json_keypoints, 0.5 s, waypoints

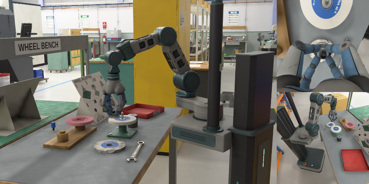R 391 326 159, 0 0 -100, -98 20 0, 28, tips 0 -24 156, 23 0 157, 0 23 157, -24 0 156. Base. Camera -749 1356 550, 68 -71 -19, -73 -69 -1
{"arm": {"points": [391.4, 326.0, 279.3, 415.1, 321.6, 159.3, 367.8, 331.1, 159.3], "thumb": [0.0, -23.7, 156.0], "index": [23.4, 0.0, 156.7], "middle": [0.0, 23.5, 156.7], "ring": [-23.5, 0.0, 156.5]}, "base": [0.0, 0.0, 0.000]}

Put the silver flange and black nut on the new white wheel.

{"arm": {"points": [453.1, 214.2, 289.6, 468.5, 220.3, 169.6, 437.7, 208.2, 169.6], "thumb": [0.0, -17.7, 153.3], "index": [12.4, -1.0, 151.7], "middle": [-1.0, 11.4, 151.6], "ring": [-10.6, -1.0, 150.5]}, "base": [0.1, 0.0, 0.000]}
